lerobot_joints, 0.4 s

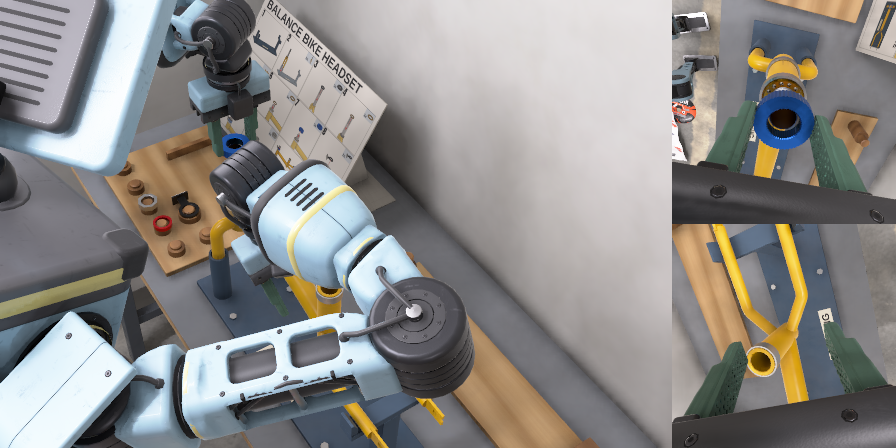R joints 135 45 -97 133 -85 101 16, 382 -219 335, 18 -27 -95, -92 31 -26, 65. L joints 121 20 -83 89 -83 99 144, 511 62 349, 0 -1 -100, 96 -27 1, 46. Torso joints 427. Base. Camera -160 -758 1276, 51 46 -73, 68 -73 2
{"right_j1.pos": 135.3, "right_j2.pos": 45.1, "right_j3.pos": -97.4, "right_j4.pos": 133.4, "right_j5.pos": -85.5, "right_j6.pos": 100.8, "right_j7.pos": 16.2, "right_grip.pos": 59, "left_j1.pos": 121.5, "left_j2.pos": 20.0, "left_j3.pos": -83.1, "left_j4.pos": 88.9, "left_j5.pos": -83.4, "left_j6.pos": 98.8, "left_j7.pos": 144.3, "left_grip.pos": 41, "t1.pos": 426.7, "forward.pos": 0.0, "left.pos": 0.0, "turn_left.pos": 0.0}

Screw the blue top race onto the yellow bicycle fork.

{"right_j1.pos": 135.3, "right_j2.pos": 45.1, "right_j3.pos": -97.4, "right_j4.pos": 133.5, "right_j5.pos": -85.5, "right_j6.pos": 100.8, "right_j7.pos": 16.2, "right_grip.pos": 59, "left_j1.pos": 118.9, "left_j2.pos": 20.5, "left_j3.pos": -84.5, "left_j4.pos": 90.3, "left_j5.pos": -85.8, "left_j6.pos": 96.4, "left_j7.pos": 144.7, "left_grip.pos": 32, "t1.pos": 426.8, "forward.pos": 0.1, "left.pos": 0.1, "turn_left.pos": 0.0}
